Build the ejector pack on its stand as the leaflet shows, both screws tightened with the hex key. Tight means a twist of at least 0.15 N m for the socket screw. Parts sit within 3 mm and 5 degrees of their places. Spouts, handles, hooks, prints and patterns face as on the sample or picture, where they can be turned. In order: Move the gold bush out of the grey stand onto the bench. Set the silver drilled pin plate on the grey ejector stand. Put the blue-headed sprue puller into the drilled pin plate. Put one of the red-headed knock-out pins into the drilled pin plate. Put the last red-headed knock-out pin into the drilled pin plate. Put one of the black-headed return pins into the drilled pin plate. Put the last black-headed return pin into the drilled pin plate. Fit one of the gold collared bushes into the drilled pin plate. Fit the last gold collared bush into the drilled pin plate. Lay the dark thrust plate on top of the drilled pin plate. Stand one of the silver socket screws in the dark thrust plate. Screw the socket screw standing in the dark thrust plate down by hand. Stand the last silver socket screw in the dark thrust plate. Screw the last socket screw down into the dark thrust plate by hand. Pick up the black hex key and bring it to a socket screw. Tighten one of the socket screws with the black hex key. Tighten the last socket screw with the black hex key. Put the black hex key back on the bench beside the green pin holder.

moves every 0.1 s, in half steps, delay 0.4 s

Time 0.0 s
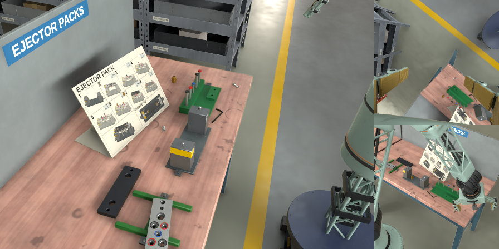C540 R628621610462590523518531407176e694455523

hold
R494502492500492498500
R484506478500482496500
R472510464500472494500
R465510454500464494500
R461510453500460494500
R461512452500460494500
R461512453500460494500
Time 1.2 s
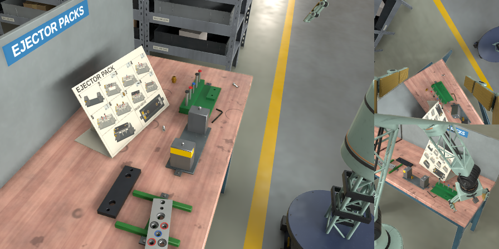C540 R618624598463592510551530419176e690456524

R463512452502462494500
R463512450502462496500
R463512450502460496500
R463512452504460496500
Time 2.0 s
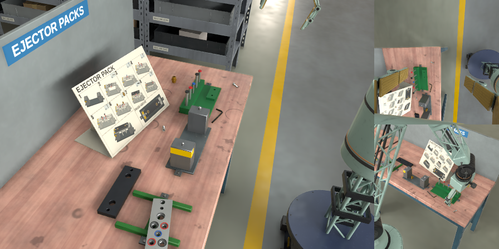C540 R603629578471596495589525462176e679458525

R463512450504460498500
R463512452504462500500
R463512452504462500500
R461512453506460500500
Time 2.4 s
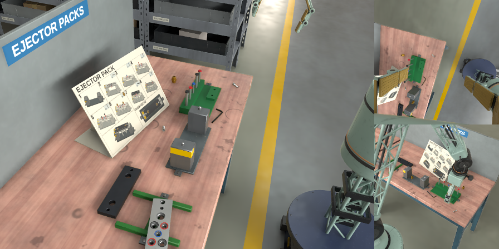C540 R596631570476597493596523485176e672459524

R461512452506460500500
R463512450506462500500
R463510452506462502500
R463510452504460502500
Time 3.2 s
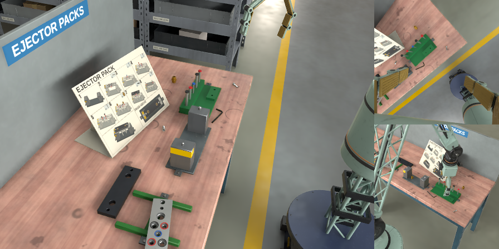C540 R580636549484598491588518545176e659462519

R463512452504462506500
R463512452504460506500
R463512452504460506500
R461512451504462506500
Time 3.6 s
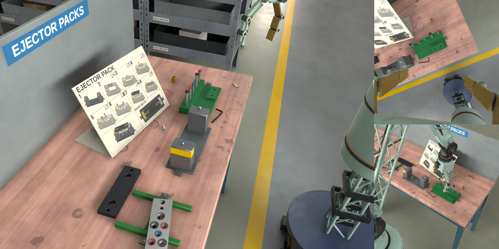C540 R572639539486599492571516569176e652464515

R461512453504462506500
R463510452504462508500
R461512453502462508500
R463512452502462508500
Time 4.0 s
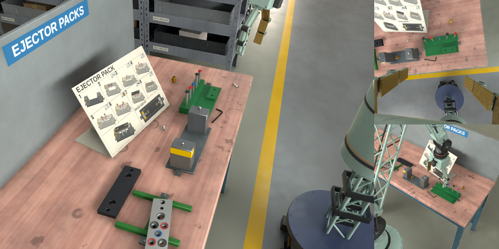C540 R564641529486599492548514586176e646466511

R461512452502460508500
R461510451502460508500
R461510453502462508500
R463512454500462508500
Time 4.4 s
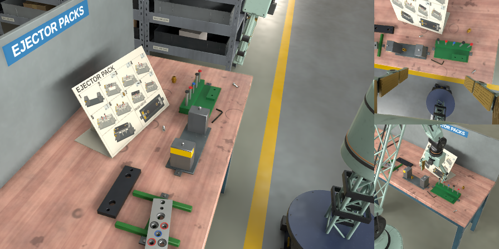C540 R558644520485599492526512596176e640468507

R463512452500462508500
R461512453498462510500
R461512450498462510500
R463512452498460510500
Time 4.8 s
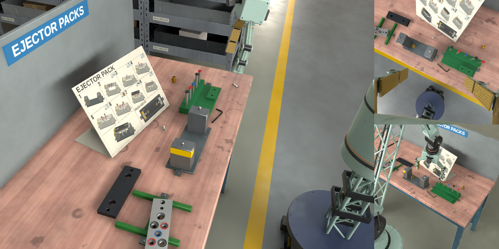C540 R549646509483598490494509599176e635470503

R463510452498460510500
R461510453498462510500
R461512452496462508500
R461510453496462508500
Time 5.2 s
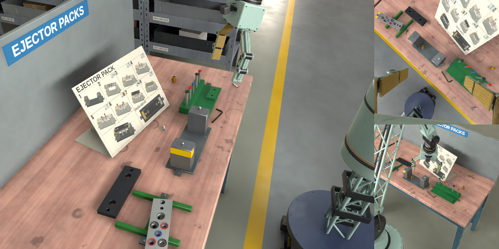C540 R541649499482597486466507594176e629473500

R461512452496462508500
R461510450494460510500
R461512451494460510500
R463512452494462508500
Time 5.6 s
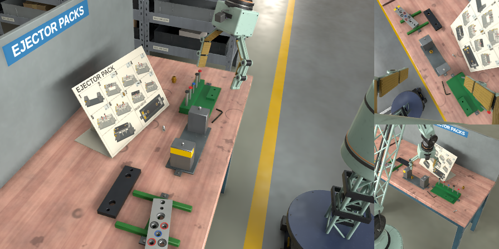C540 R533651490482596480440505580176e623477498

R463512452494462508500
R461512453492462508500
R461512452492462508500
R465510454492464506500
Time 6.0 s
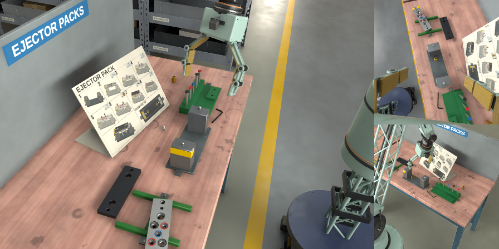C540 R526653481483595474422504563176e615482496

R472508462494470506500
R482506476494480504500
R492502488
hold
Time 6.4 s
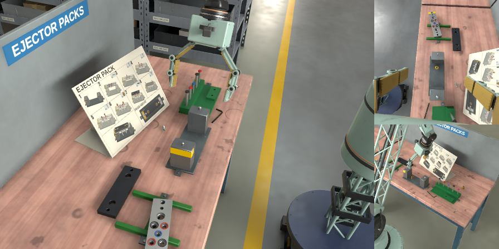C540 R518656470488593466406501535176e607488494

hold
hold
R500504500500500500460
R500516496500500500460
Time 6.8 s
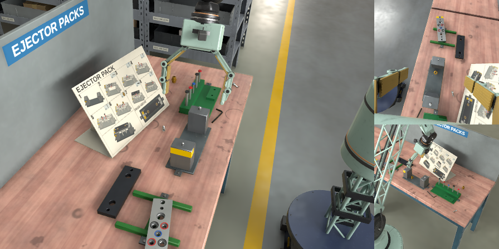C540 R514657465492592462403501523176e602493493

R498532492500500500460
R496554486500500500460
R494572480500502500460
R494588476500502502460
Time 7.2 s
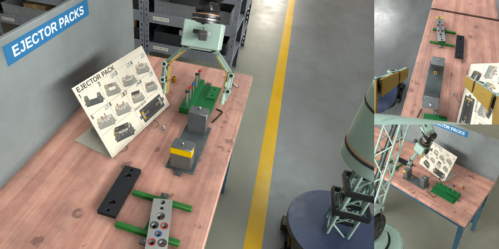C540 R515657465491592462403500524176e602492493

R494594474500500502460
R496588476500500502460
R496580478500502502460
R496560484500502502460
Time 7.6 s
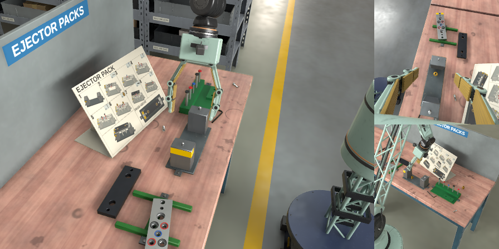C540 R514670462491592462403501524114e596498491

R498540490500500502472
R498518496
hold
R500498500
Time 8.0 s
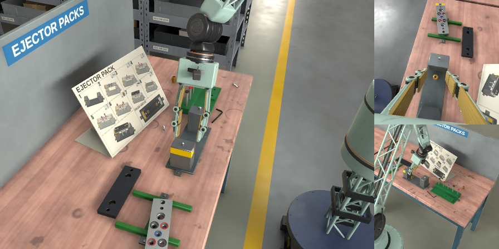C540 R513685458491592462403501524064e586509489

hold
hold
R502516502
R502532502
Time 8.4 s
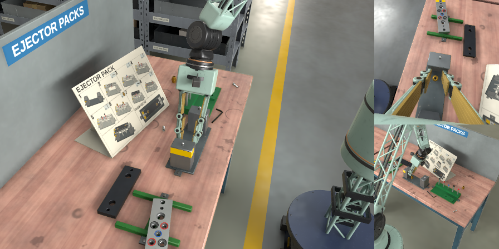C540 R512691456491592462403500524036e583513488

R502542502
R502536502500502500500
R502522502
hold
hold
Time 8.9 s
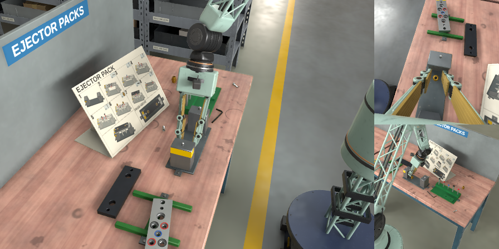C540 R513693456490592462403500524036e582515488

R500498500500500500464
R500500500
hold
hold
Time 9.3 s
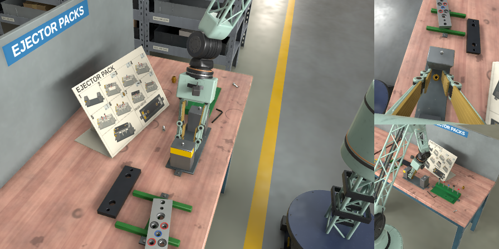C540 R513699457490592462403500525036e579518488

hold
hold
hold
hold
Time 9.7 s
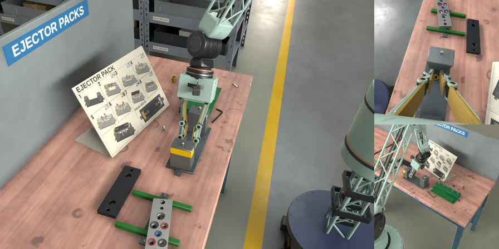C540 R513699457490592462403500525017e579518488

hold
hold
R502488506
R504472510
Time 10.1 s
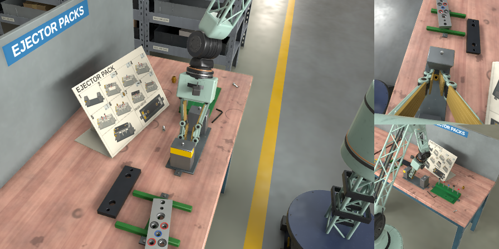C540 R513699457490592462403500525016e579518488

R506448510
R508430504
R520418488
R534416472
R551442451
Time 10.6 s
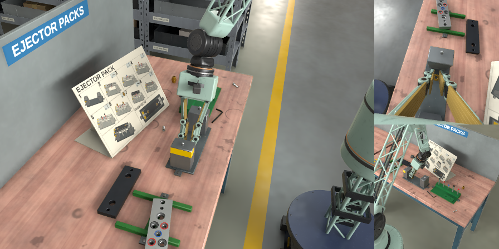C540 R513696458490592462403500525016e581516489

R561474441
R561522439
R553556447
R538582464
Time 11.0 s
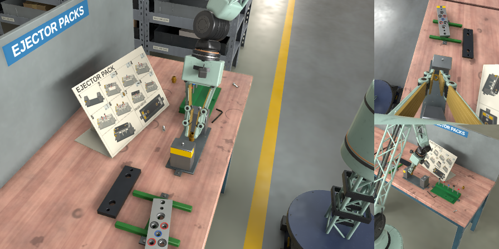C540 R517681456489592462403499525016e590504487

R526586478
R512572490
R504554496
R502536500
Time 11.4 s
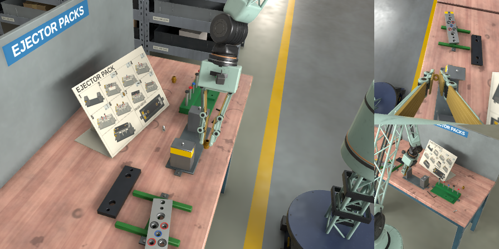C540 R529682444489592463403499525016e594501479

R502524502
R502514500
hold
hold
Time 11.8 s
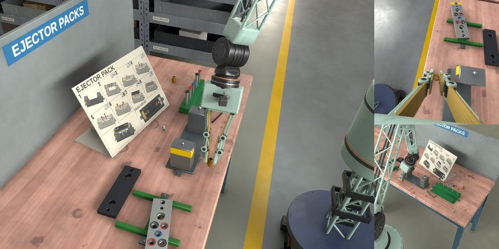C540 R532696441491592462403500525016e585511477

hold
hold
R498500500500500500520
hold
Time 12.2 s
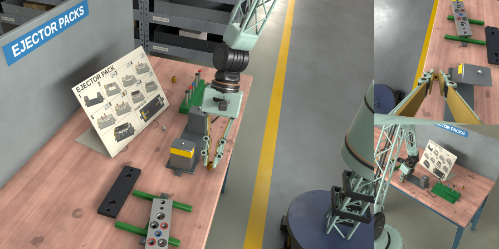C540 R533701441490592462403500525016e583513477

hold
hold
hold
hold
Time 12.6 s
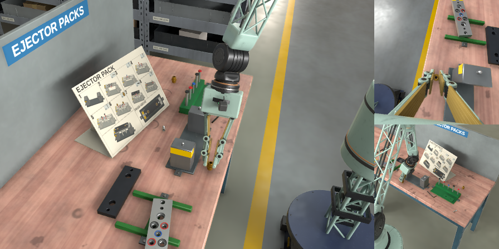C540 R533701441490592462403500525016e583513477

hold
hold
R500482500
R500464494
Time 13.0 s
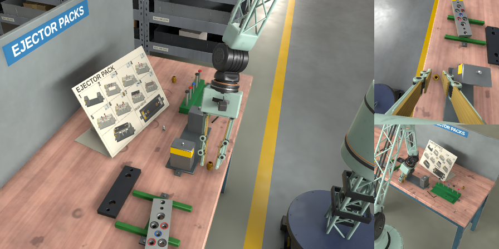C540 R532701441490592462403500525036e583513477

R492452468
R483456438
R473464412
R469470402500498500540
R455484399498496500540
R445494403498492500540
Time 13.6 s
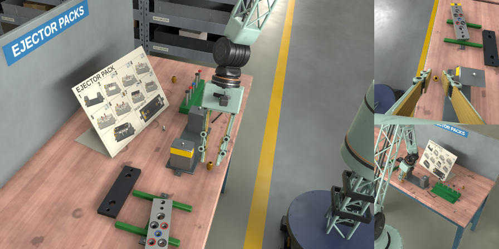C540 R532695439490592462403500525036e587509475

R437500405496490502534
R437502405496490502500
R437504405494490502500
R435504405494490504500
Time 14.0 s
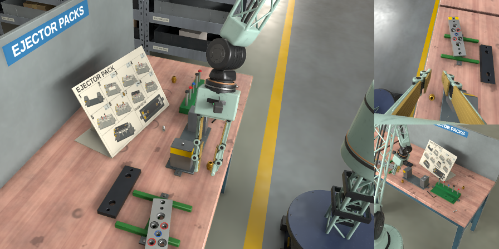C540 R525689420491592463403500523044e590508463

R435504405494490504500
R437502407494490504500
R439504409494490504500
R443504417494492504500
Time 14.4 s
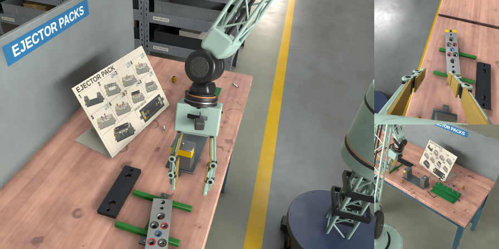C540 R513689401495592462401501516078e585516452

R455502435494494504500
R469502456
R486502478
hold
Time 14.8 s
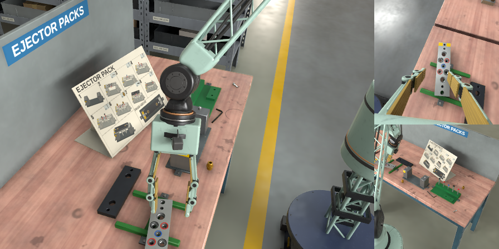C540 R500690382498592461400502508078e580528442

R498498500496500502500
hold
R500500500
hold
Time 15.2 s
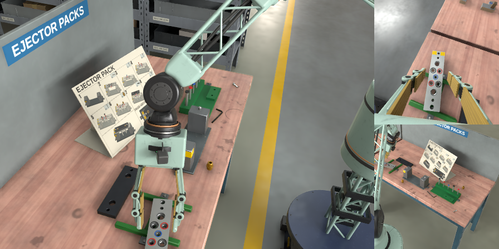C540 R493690372499591459400501505078e578535437

hold
hold
R502514500
R502530502
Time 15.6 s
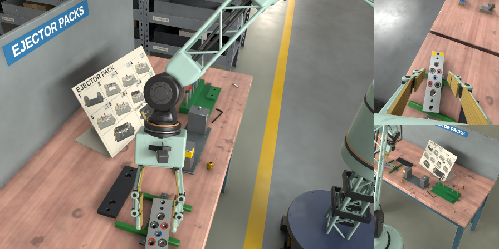C540 R493690372498591458400500505078e578535438

R504544502
R502546502
R502540500500500502500
R500530500
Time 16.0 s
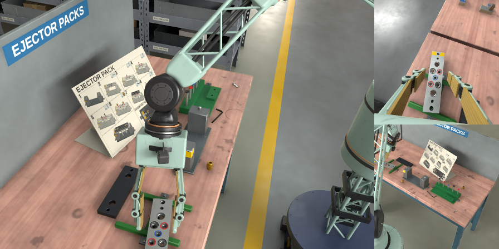C540 R494691372498591458400500505078e577535438

R502514500
hold
R500502500
R500500500500500500460
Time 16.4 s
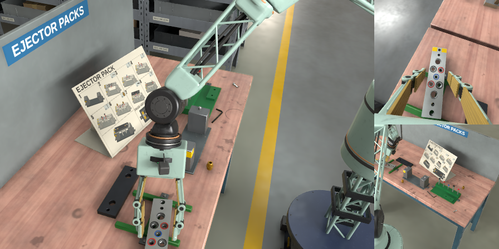C540 R494700372498591458400500505078e575540437

R500500500500500500460
R500500500500500500460
R500500500500500500460
R500500500500500500490
R500500500500500500490
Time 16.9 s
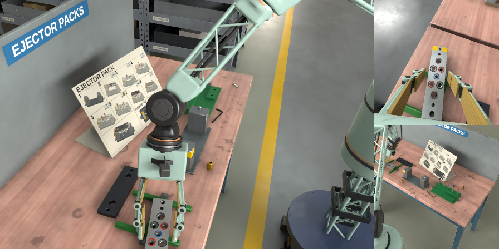C540 R494701372498591458400500505077e574541436

R500500500500500500490
hold
hold
hold
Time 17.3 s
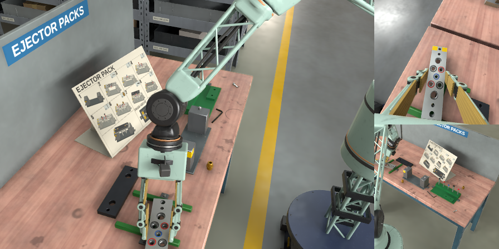C540 R494701372498591458400500505058e574541436

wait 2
R500486500
R500468500
R500442504
R502424514500502500500
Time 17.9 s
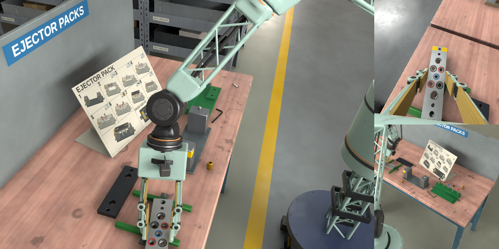C540 R494701372498591458400500505057e574541436

R509410540500504500500
R515414568500506500500
R519424590498506500500
R521440598498506498500
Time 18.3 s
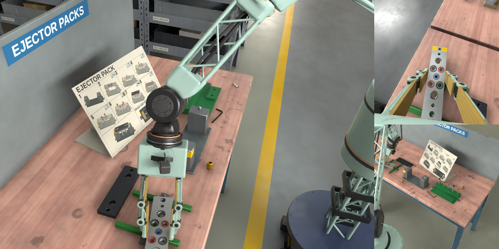C540 R494697372498591458400500505057e576538437

R523454602500506496500
R523456604502506496500
R523462606502506498500
R523464606502506498500
